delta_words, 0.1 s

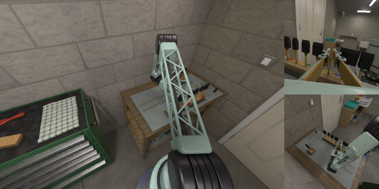R 373 673 686, 69 6 -72, -72 0 -69, 14. Base. Camera 860, 0 70 72, 100 0 0

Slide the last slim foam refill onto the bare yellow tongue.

R left 3 up 22 away 4 tipaway 0 B500500500
